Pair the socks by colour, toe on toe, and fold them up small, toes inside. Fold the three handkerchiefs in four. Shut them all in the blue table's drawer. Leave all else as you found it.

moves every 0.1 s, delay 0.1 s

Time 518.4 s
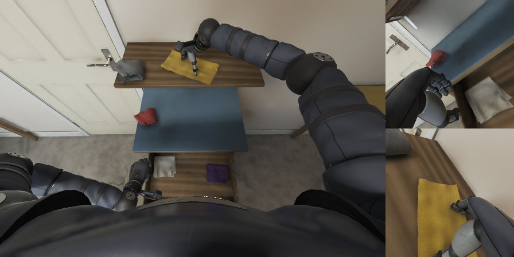C562 R497618394499600501449498586096t515492624i521604625m504606625r487607621l472605602e570564319 L448686290499598521501521402034t515478624i521428626m504429625r487428622l473426609e385596269 E500562

R501501502500508500500
R500501502500510500500
R500501502500510500500t501500500
R500501502500510500500
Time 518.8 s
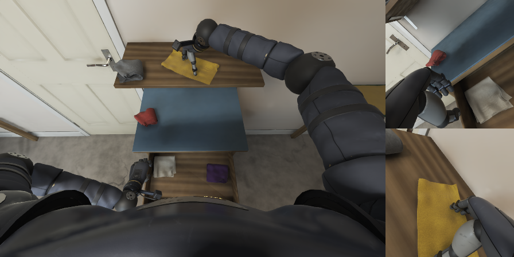C562 R497618395499600501460498591096t514491623i521604625m504606625r487607621l472605602e569564319 L448686290499598521501521402034t515478624i521428626m504429625r487428622l473426609e385596269 E500562

R500501502500510500500
R500501502500510500500t502501500
R500501502500510500500
R500501503500510500500
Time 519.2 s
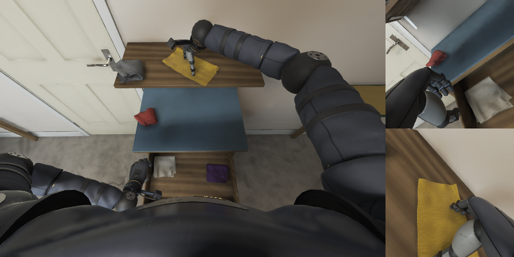C562 R497618396499600501475498597096t515492623i521604625m504606625r487607621l472605602e566564320 L448686290499598521501521402034t515478624i521428626m504429625r487428622l473426609e385596269 E500562

R500501503500511499500
R500501502500511499500
R500501502500510500500
R501500502500510500500e491496502
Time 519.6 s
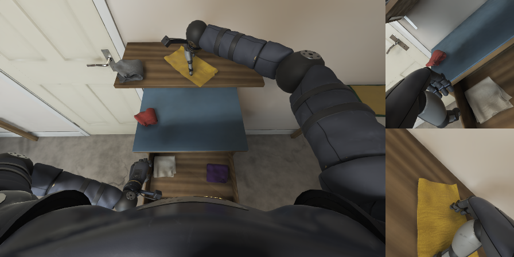C562 R498618396500600502489498599096t516491623i521604625m504606625r487607621l472605602e563563320 L448686290499598521501521402034t515478624i521428626m504429625r487428622l473426609e385596269 E500562

R500500501500510500500
R500501501500510500500
R500501501500510500500
R500500500500510500500
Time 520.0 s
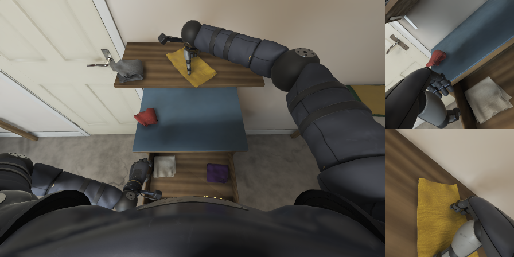C562 R498618397500600502504498600096t516491623i521604625m504606625r487607621l472605602e559562320 L448686290499598521501521402034t515478624i521428626m504429625r487428622l473426609e385596269 E500562

R500500500500510500500
R500501500500510500500
R499501500500510500500
R500500500500510500500
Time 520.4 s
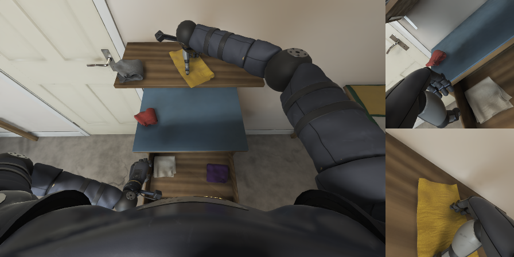C562 R497618397500600501521498598096t516492623i521604625m504606625r487607621l472605602e555563320 L448686290499598521501521402034t515478624i521428626m504429625r487428622l473426609e385596269 E500562

R500500500500510500500
R500501500500510500500
R500501500500510500500
R500500500500510500500
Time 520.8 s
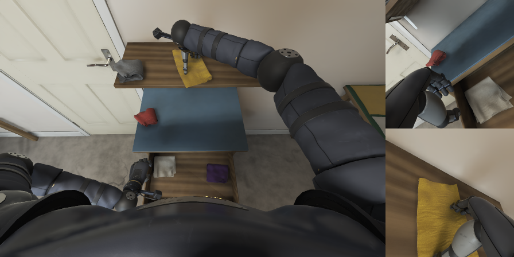C562 R497618397500600501534499594096t516492623i521604625m504607625r487607621l472605602e550563320 L448686290499598521501521402034t515478624i521428626m504429625r487428622l473426609e385596269 E500562

R500500500500510500500
R500501500500510500500
R500501500500509500500
R500500500500506500500
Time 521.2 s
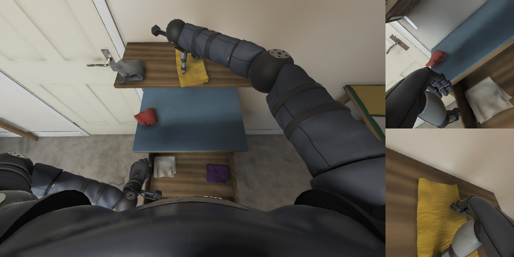C562 R497618397500600501547499588096t516492623i521604625m504607625r487607621l472605602e545563319 L448686290499598521501521402034t515478624i521428626m504429625r487428622l473426609e385596269 E500562

hold
R501501500
hold
hold
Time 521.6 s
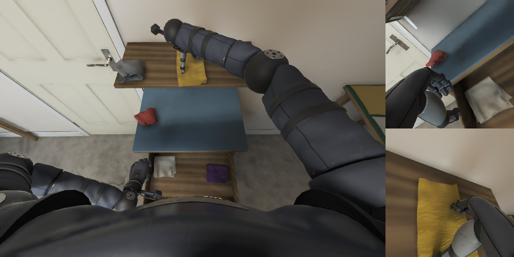C562 R497618397500600501550499586096t516492623i521604625m504607625r487607621l472605602e544563319 L448686290499598521501521402034t515478624i521428626m504429625r487428622l473426609e385596269 E500562

hold
Rt499500500
Rm499499501
hold
hold
hold
hold
hold
Rm500499500
hold
hold
hold
hold
hold
hold
Rm500499500
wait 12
Rm499500500
hold
hold
hold
Rm500499500
hold
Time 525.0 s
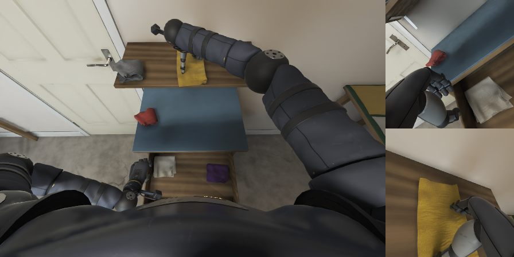C562 R497618397501600502550498586096t515492623i521604625m504607626r487607621l472605602e544563319 L448686290499598521501521402034t515478624i521428626m504429625r487428622l473426609e385596269 E500562

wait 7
Rt499501500m500499501
hold
hold
hold
hold
hold
hold
R500497500m501499500
R500493500
R501488499t500498501
R500487497t500496500m499501500e505490502
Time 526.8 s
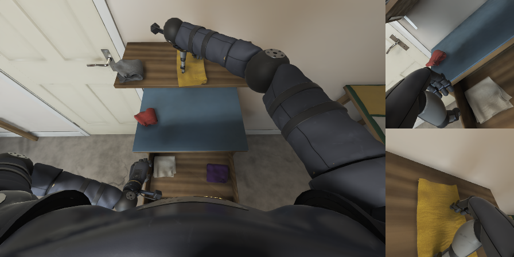C562 R498616397501600501551499586096t515492623i521604625m505606626r487607621l472605602e545561319 L448686290499598521501521402034t515478624i521428626m504429625r487428622l473426609e385596269 E500562

R500491497
hold
Rt500499500
hold
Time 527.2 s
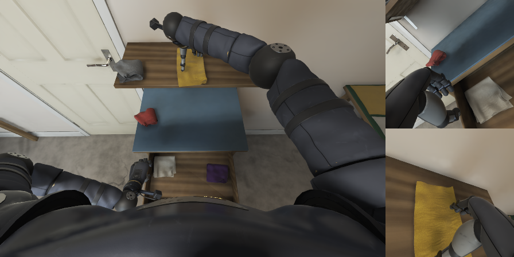C562 R498613396500600501551499586096t515488623i521604625m504606626r487607621l472605602e546559320 L448686290499598521501521402034t515478624i521428626m504429625r487428622l473426609e385596269 E500562

hold
R500499494503496499500t500504501i500496501m500496500r500495500l500497502
R501498487505493498500t500512502i500488501m500488500r500487500l501491505
R502498485506492497500t500513501r500488500
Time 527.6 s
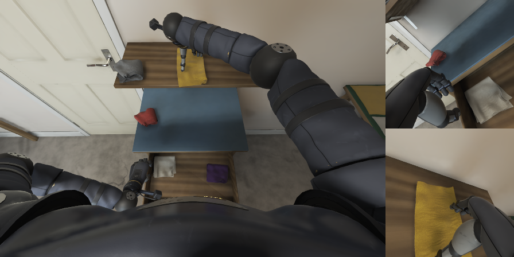C562 R498613394501600504547496588096t514490623i521601626m504604626r487604621l472603603e551560320 L448686290499598521501521402034t515478624i521428626m504429625r487428622l473426609e385596269 E500562

R502498486507491497500t501512501i500493499m500489500r500488500l501491504
R501498486506491498500i500493499m500489500r500488500l500491503
R501499485506491498500i500490500m500489500r500488500l500491502
R501499485506492497500t500502498i500489500m500489500r500495500l500492501
